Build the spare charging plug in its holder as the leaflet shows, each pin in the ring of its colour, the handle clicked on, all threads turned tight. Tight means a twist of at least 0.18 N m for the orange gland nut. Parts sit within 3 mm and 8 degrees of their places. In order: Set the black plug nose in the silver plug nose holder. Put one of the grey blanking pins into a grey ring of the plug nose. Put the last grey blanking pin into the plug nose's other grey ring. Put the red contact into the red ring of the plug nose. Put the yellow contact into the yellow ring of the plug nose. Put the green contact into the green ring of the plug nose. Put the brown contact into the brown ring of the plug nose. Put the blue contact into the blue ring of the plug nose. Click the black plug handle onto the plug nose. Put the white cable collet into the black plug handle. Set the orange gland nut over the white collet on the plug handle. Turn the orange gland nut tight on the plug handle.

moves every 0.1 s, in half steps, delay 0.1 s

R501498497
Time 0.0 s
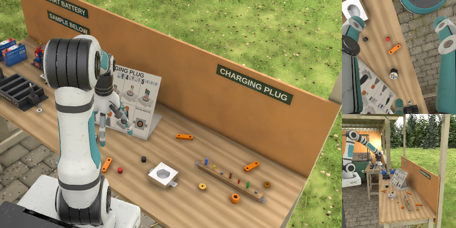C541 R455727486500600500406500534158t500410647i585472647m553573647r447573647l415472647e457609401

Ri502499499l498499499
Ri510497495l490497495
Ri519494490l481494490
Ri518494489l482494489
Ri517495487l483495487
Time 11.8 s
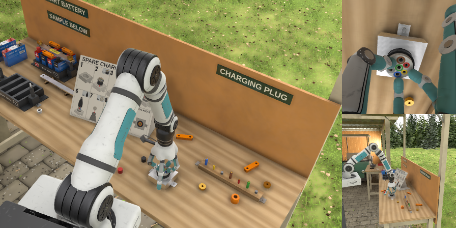C541 R508793496500600499599500515021t500483640i599468640m513515640r487516640l402468641e487643448

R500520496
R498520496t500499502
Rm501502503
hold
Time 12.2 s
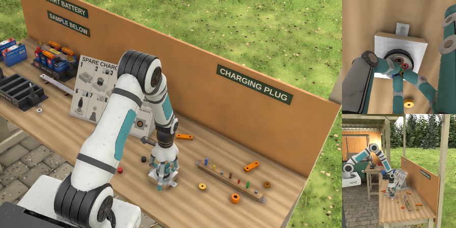C541 R509794496501600500599499515012t500489638i599468640m509512638r489512638l402468641e487644449

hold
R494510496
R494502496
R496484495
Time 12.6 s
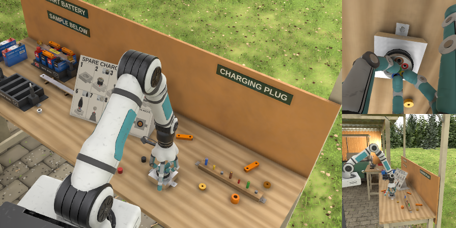C541 R509793496501600500599499515013t500487639i599468640m509512639r489512639l402468641e487643448

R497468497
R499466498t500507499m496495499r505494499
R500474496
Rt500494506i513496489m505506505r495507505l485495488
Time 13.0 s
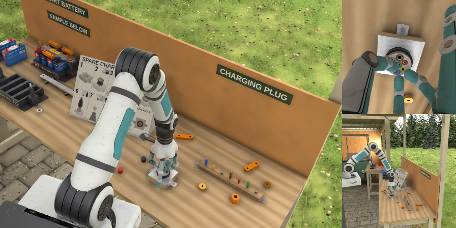C541 R508788496500600499599500515010t500489640i599468640m509512641r491512641l402468641e485639445

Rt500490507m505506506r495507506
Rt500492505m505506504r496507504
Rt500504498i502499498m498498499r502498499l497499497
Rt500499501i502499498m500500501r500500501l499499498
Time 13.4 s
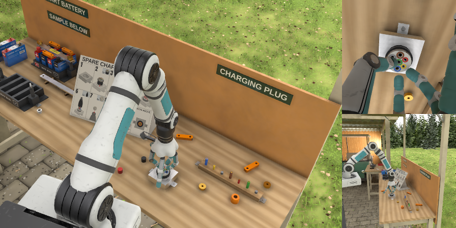C541 R508787496500600499599500515024t500482646i611464630m513517646r488517646l388464630e485639445

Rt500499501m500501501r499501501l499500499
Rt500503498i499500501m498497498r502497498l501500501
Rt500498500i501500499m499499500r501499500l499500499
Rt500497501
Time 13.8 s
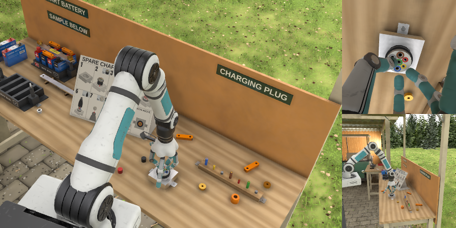C541 R508787496500600499599500515019t500485645i612464630m511515645r489515645l388464630e485639445

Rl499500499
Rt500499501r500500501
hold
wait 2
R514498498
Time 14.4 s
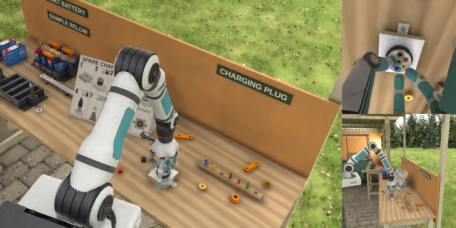C541 R508787496500600499599500515022t500481647i613464629m511515646r489516647l387464629e485639445

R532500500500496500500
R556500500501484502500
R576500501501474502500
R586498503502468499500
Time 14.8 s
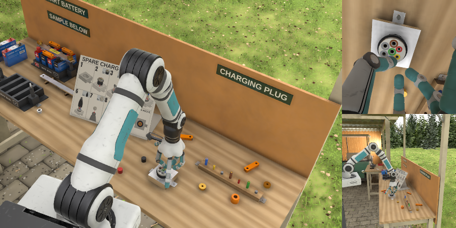C541 R517787496500600500597501523022t500481647i613464629m511515646r489516647l387464629e489641445

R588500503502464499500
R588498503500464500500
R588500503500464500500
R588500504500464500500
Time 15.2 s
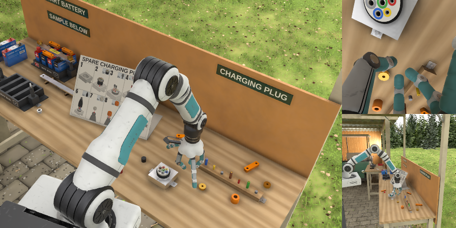C541 R538788497499600500586501550022t500481647i613464629m511515646r489516647l387464629e500647444

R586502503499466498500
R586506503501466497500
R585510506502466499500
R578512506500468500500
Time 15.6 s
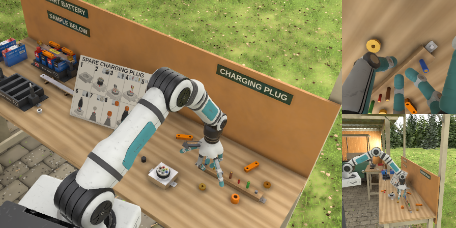C541 R557789499499600500571501571022t500481647i613464629m511515646r489516647l387464629e509656443

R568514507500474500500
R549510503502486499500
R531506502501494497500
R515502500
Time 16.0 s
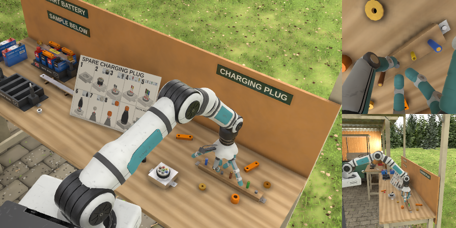C541 R568792500499600500561501579022t500481647i613464629m511515646r489516647l387464629e514663443

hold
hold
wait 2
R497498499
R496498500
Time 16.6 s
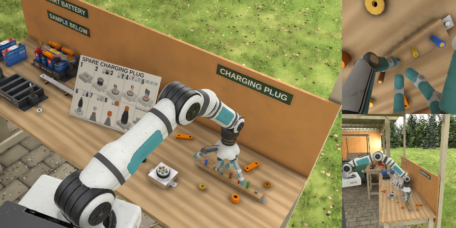C541 R570792500500600500561500580022t500481647i613464629m511515646r489516647l387464629e515665443

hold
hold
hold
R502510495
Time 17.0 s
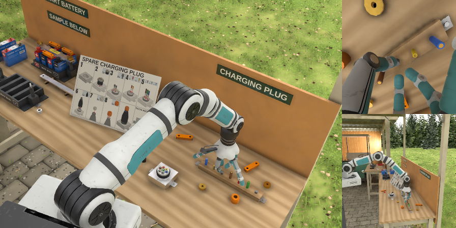C541 R569792500500600500561500580022t500481647i613464629m511515646r489516647l387464629e514665443

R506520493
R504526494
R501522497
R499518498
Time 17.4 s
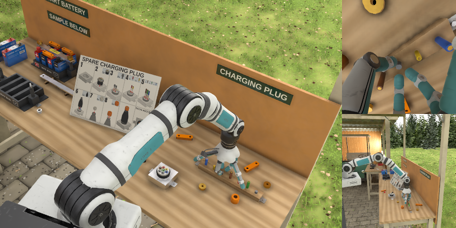C541 R570797499500600500561500579022t500481647i613464629m511515646r489516647l387464629e516668444

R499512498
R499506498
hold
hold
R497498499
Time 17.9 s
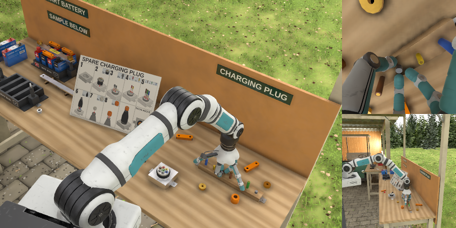C541 R570799500500600500561500579021t500481647i613464629m511515646r489515646l387464629e516670444

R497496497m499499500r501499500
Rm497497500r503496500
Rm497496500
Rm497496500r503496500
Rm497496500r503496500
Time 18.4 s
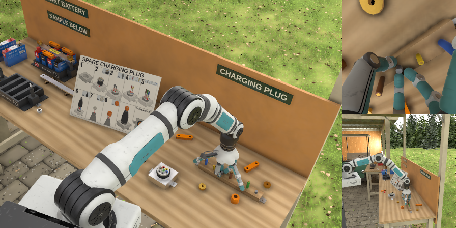C541 R570799499500600500561500579016t500481647i613464629m509512647r491512647l387464629e516669444

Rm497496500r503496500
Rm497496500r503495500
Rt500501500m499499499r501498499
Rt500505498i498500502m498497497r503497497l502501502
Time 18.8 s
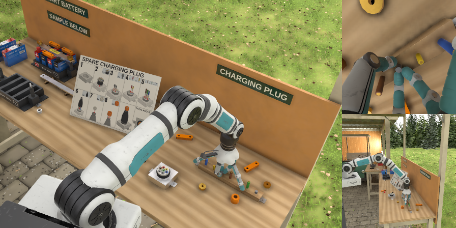C541 R570798500500600500561500579012t500481647i613464629m507509648r493509648l387464629e516669444

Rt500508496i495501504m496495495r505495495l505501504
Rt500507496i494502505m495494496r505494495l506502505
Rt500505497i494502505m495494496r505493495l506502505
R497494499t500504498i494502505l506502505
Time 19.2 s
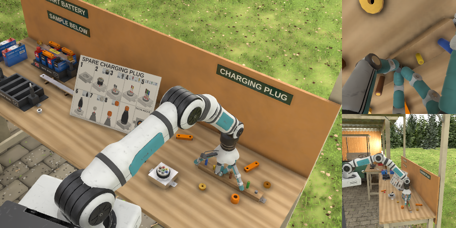C541 R570799500500600500561500579007t500487644i608465633m507508646r494508646l392465633e516669444

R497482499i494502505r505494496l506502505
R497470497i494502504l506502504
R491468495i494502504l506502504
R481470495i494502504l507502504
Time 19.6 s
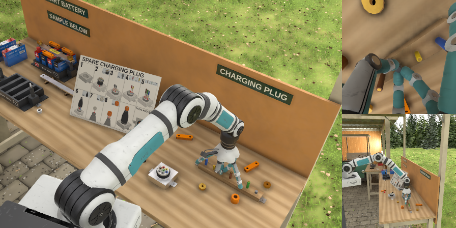C541 R570795499500600500561500579006t500486644i601467639m507508646r493507646l399467639e515665443

R456474492i493502504l507502504
R432476487i493502504l507502504
R412476482i494502503l506502503
R404472482i495502502
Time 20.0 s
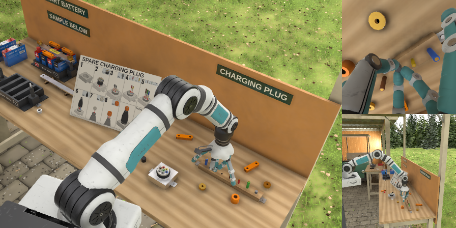C541 R561790498500600500561500579006t500486645i594469643m507508646r493507646l406470643e511658443

R398472484
R399474486
R398482488
R397488491
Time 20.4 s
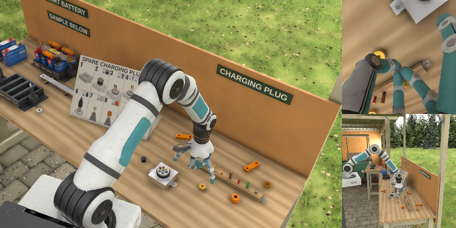C541 R537784494501600500561500579006t500486645i589471645m507507646r493507646l410471644e497642441

R396494489
R400498489
R416500490
R433502491
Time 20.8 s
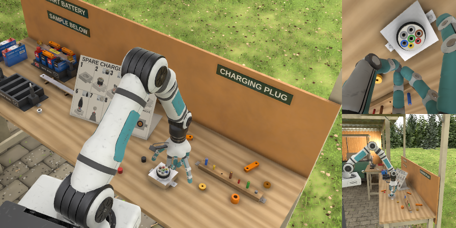C541 R515784493501600500561500579006t500486645i589471645m507507646r494507646l410471644e487636442

R458506493m494496497r506496497l501500501
R481510495501500502500
R494508496
hold
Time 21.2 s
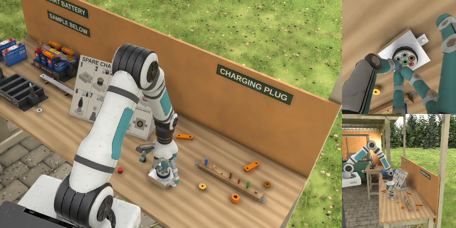C541 R507786491500600500561500579006t500486644i589471645m507508646r494508647l411471645e485636443

hold
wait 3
R503498497
hold
hold
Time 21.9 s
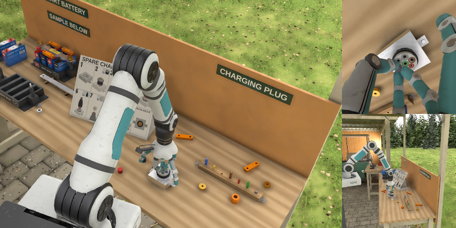C541 R507786492500600500561500579006t500486644i589471645m507508646r494508647l411471645e485636443

Rt500505498m493495496r506495496
hold
R502500499
R504504498
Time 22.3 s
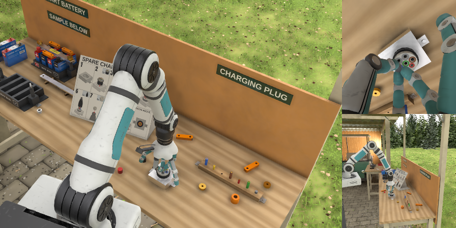C541 R508786492500600500561500579006t500486645i589471645m506508646r493508647l411471645e485636443

R504508500
R502510499
R501512497
R501516497
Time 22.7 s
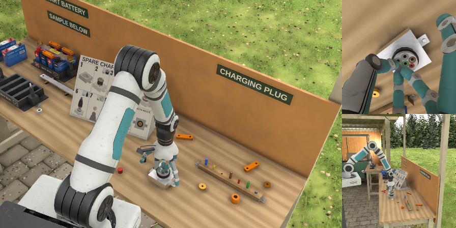C541 R508788492500600500561500579006t500486645i589471645m506508646r493508647l411471645e486638444

R501518497
R499514498
R499508498
hold
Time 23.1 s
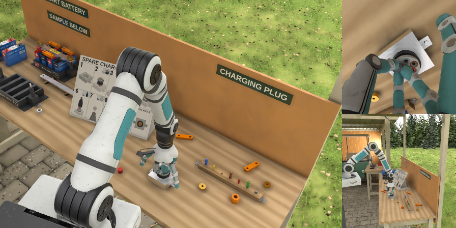C541 R508791492500600500561500579006t500486645i589471645m506508646r493508647l411471645e487640446

hold
Rt500504498m495496497r505497497
Rt500501499m498499499r502499499
Rt500499500m500501500r500501500
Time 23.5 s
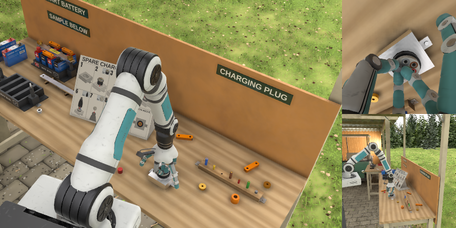C541 R508791492500600500561500579006t500486645i589471645m506508647r493508647l411471645e487640446

hold
Rt500499500m501501500r499501500
Rt500499500r499501500
R501500497t500498500i502499499m502502500r498503500l498500499
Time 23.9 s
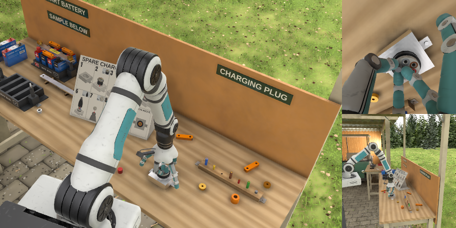C541 R508791492500600500561500579009t500485645i589471645m507509647r493509647l411471645e487640446

Rt500498500m502503500
R501496497t500499500
R501482497t500501500r498503501
R502466499t500499500i505498497m502503500r498504500l495498497
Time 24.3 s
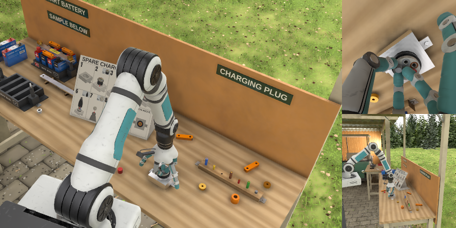C541 R508791492500600500561500579014t500483645i590470644m509511646r491511646l409471645e486639445

R509458496t500498501i514496492m502504500r498504500l487496492
R523458493t500499501i514496492l485495490
R554462489t500499501i511497493l485495490
R584468484i509497493
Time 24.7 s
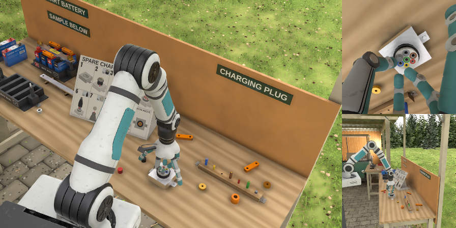C541 R510784491500600500561500580020t500482646i602467638m511514646r489514646l399467638e486635441

R603478481i508497494l494498495
R609486481l497499497
R611494480i503499497
R611496480
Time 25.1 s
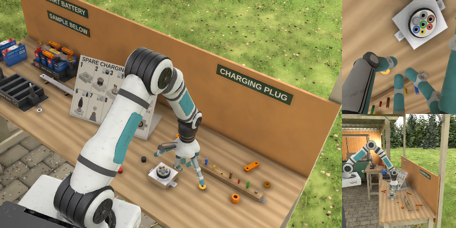C541 R534778488499600500561500579021t500481646i612464630m511515646r489515647l389464630e498637436

R611498480l499499499
R608502479
R608506479
R609508481
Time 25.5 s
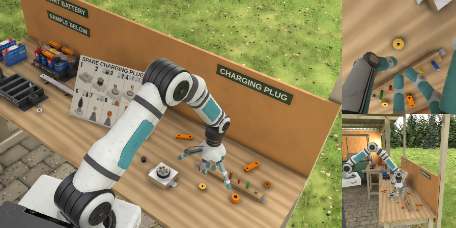C541 R555779484499600500561500580021t500481646i612463629m511515646r489515647l387463629e506642434

R609510481
R608514479
R606518478
R602524479
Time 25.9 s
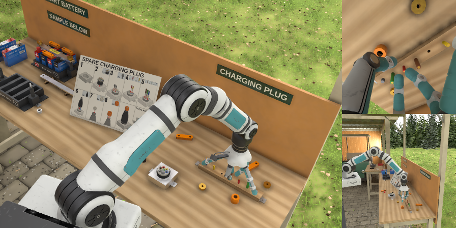C541 R582782480499600500561501580021t500481646i612463629m511515646r489515647l387463629e521657431

R594532482
R580542484
R551550487
R523552493
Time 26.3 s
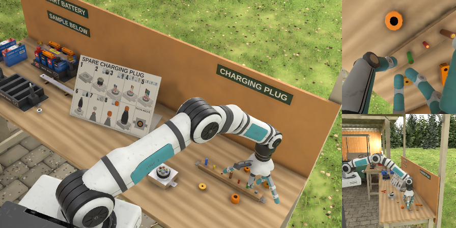C541 R601790476499600500561501580021t500481646i612463629m511515646r489515647l387463629e530674429

R506544500
R500532500
R497516499
hold
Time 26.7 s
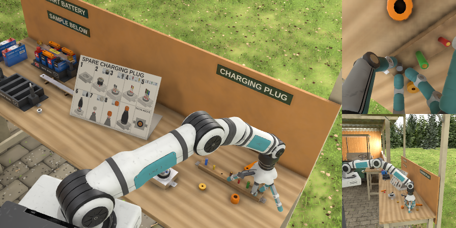C541 R603799476499600500561500579021t500481646i612463629m511515646r489515646l387463629e531680430

hold
R493500499
R491498499t500501501m499500501r501500501
Rt500504500m498497500r503497500
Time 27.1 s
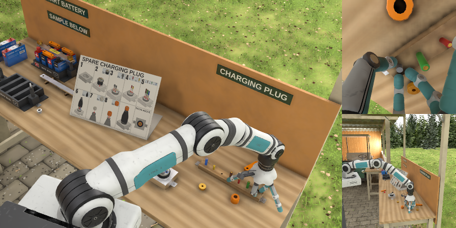C541 R603799476500600500561500579021t500482646i612463629m511515646r489515646l387463629e531680430

Rt500505500m497496500r503496500
Rt500505500m497495500r503496500
Rt500505500m497496500r504496500
Rt500505500m497495500r504496500
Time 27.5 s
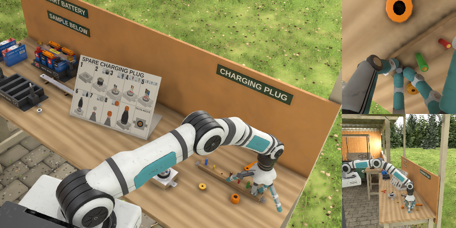C541 R603799476500600500561500579012t500487647i612463629m508511647r491512647l387463629e531680430

Rt500502500m499499499r505495499
Rt500500499r505494499
Rt500504498m497496498r503497498
Rt500508496i498501502m496494497r504496496l503501503
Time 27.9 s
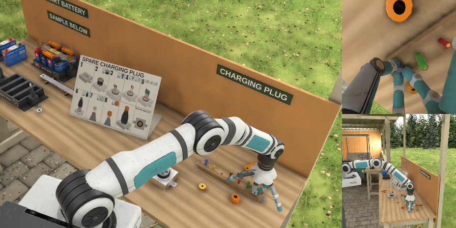C541 R603798476500600500561500579009t500488647i612463629m508511647r492509648l387463629e531679430

R493502499t500511494i495502504m494492495r506494494l506502505
Rt500511494i494502505m495492495r507493494l506502505
R496498500i494502505l506502505
R497482499i494502505l506502505
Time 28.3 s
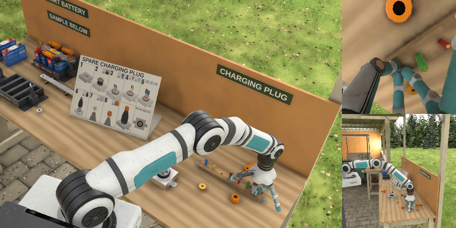C541 R602799476500600500561500579006t500489647i608465633m507509647r492509647l393465634e531679430

R495466498i494502504l506502505
R488450498i494502504l506502504
R477444501t500507496i493502504m496494497r504495497l506502504
R450444504500496500500i494502504
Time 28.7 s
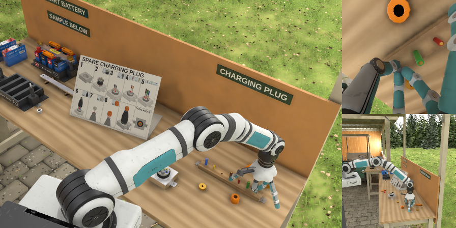C541 R601791476500600500561500579006t500489647i600468638m507509647r493509647l400467640e528671429

R421452507500494500500i495501503l505502503
R402460510500490500500i496501503
R393468514500488500500i496501503
R391476515498488501500t500508496i495502503r504494496l503501501
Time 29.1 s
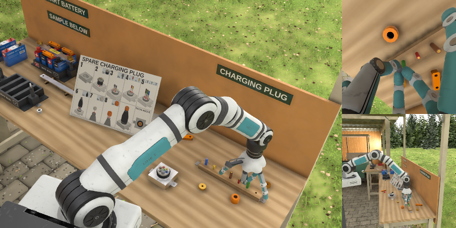C541 R584782478500600500556499583007t500489647i595469642m507509647r493509647l405469643e519653431

R392480517499488503500
R392484517501488502500l503501501
R392484517500488500500
R391486519500488500500
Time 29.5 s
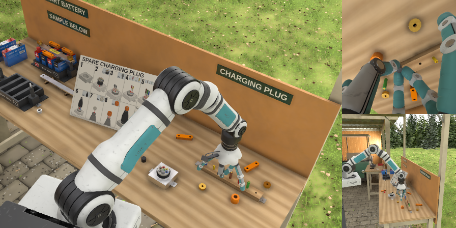C541 R563779481500600500549500587007t500489647i590471645m507509647r493509647l408470644e510644432

R392490521501488502500
R392492521501488502500
R393494523499488503500
R393498523498488501500
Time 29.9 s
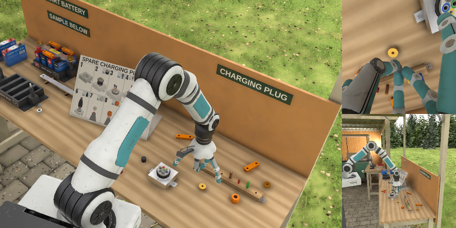C541 R537777487500600500540500592007t500489647i590471645m507509647r493509647l409470644e495635435

R394502522500488500500
R396506521501488502500
R402514519501490502500
R424524514501494502500
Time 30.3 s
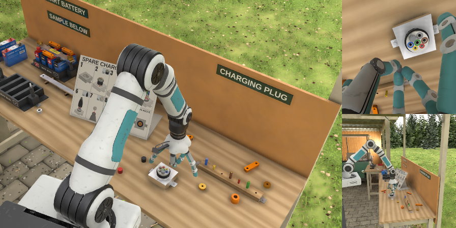C541 R514778492500600500532500595007t500489647i590471645m507509647r493509647l409470644e485633439

R449532508
R476532504
R494528500
R501516497
